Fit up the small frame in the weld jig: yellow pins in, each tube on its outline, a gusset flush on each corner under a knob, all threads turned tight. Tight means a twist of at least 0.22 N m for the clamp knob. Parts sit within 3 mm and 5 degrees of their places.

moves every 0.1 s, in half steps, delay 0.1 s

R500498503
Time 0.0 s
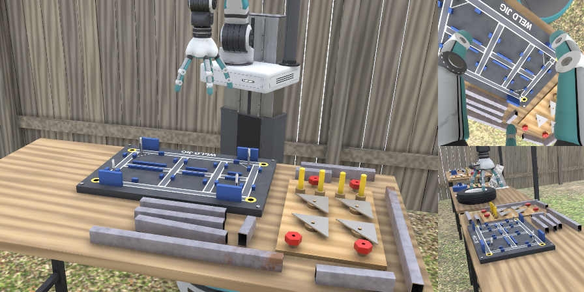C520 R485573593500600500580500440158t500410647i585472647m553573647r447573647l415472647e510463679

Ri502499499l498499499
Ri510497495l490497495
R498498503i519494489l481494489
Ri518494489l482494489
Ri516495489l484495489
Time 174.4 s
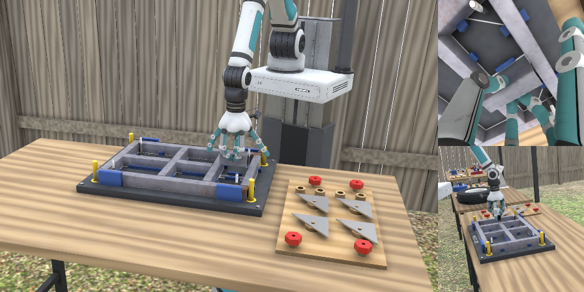C520 R512626570502600500476500403021t500481646i599467640m509516646r491516645l411471645e537478620

R497504505498498489500
R499506502m499471484r500475487
R499506502
R498504503
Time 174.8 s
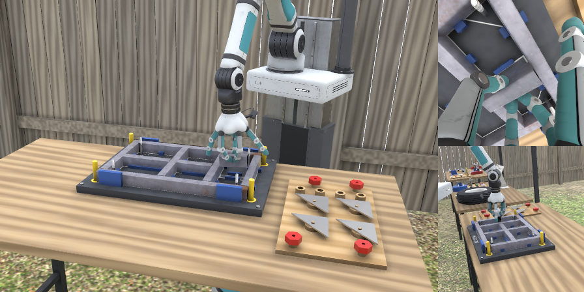C520 R511627570508600499477501403021t500481647i599467640m509515646r491516645l411471645e535480619

R494500505
R495500504m500471484r498475487
R498502503
R500506503500500503500
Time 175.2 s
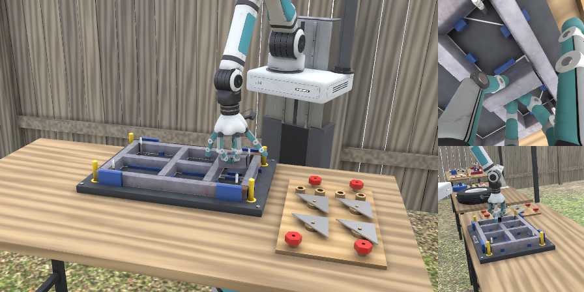C520 R511628571508600499477501403021t500481647i599467640m509515646r490515645l411471645e534480619

R502508501501500506500t500533475m501471484
R502508501501500508500
R502508504
R502508504501500506500m502471485r497475488
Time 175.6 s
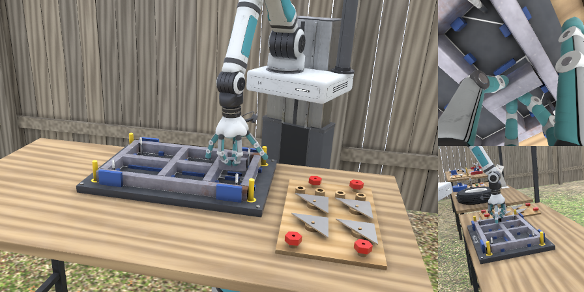C520 R511630570504600500477501403021t500481647i599467640m509515646r490515645l411471645e535481617

R500508503501500506500
R502508501
R500510503
R500510503500500503500m503471485r496475488
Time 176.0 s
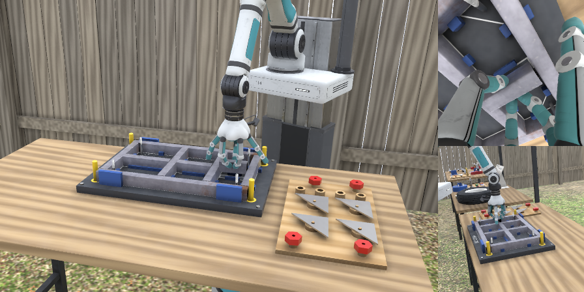C520 R511633570501600500477500403021t500481647i599467640m509515646r490515645l411471645e535482615

R500508503
R500508503
R499508502r495475488
R499508502
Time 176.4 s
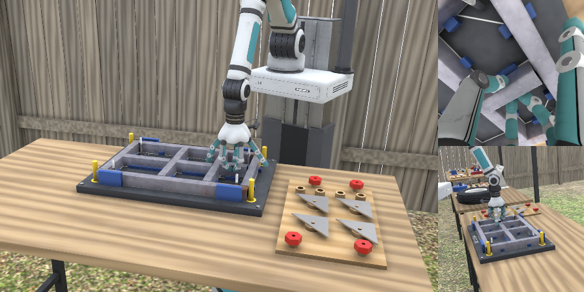C520 R512635571500600501477501403021t500481647i599467640m509515646r490515645l411471645e535484614

R500508503
R500508503m504471485r494475488
hold
hold
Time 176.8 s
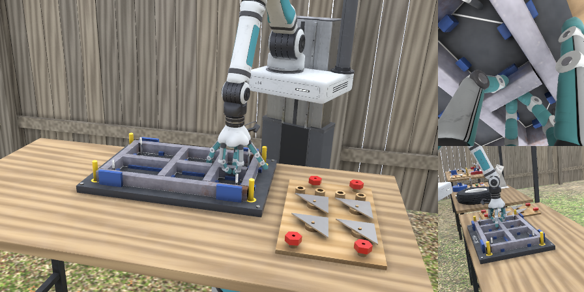C520 R512637570500600501477501403021t500481647i599467640m509515646r490515645l411471645e534485613

R500502503t500524485m498481491r501485493
Rt500506498m501495499r499496499
Rt500499500m501500500r499500500
Rm501500500r499500500
